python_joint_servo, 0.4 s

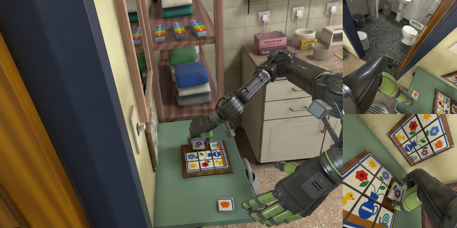R joints 82 86 -95 122 36 -60 55, 451 -429 40, 10 -27 -96, 99 -10 13, 28, tips 14 17 124, 15 75 126, 7 45 63, -10 43 56, -22 42 50. L joints 108 39 -71 136 75 -93 155, 389 38 284, 29 -69 -66, -77 -58 27, 96, tips 15 12 123, 21 -106 124, 4 -106 125, -13 -107 122, -28 -104 102. Torso joints 397. Base. Camera 574 415 738, -3 -84 -54, -99 12 -12
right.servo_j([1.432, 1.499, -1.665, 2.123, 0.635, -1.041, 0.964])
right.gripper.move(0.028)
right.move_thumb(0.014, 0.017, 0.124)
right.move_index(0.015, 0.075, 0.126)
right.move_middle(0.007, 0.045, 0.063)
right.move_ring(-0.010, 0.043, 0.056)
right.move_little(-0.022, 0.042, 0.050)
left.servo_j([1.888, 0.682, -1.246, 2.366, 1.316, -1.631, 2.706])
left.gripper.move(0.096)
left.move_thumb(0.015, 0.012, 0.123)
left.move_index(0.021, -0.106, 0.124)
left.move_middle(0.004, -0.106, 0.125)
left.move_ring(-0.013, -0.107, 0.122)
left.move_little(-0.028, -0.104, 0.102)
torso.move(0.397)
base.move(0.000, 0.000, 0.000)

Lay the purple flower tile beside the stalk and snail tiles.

right.servo_j([1.462, 1.496, -1.701, 2.121, 0.631, -1.037, 0.969])
right.gripper.move(0.013)
right.move_thumb(0.015, 0.026, 0.123)
right.move_index(0.016, 0.065, 0.124)
right.move_middle(0.007, 0.044, 0.064)
right.move_ring(-0.010, 0.044, 0.056)
right.move_little(-0.021, 0.041, 0.051)
left.servo_j([1.890, 0.682, -1.245, 2.364, 1.318, -1.631, 2.704])
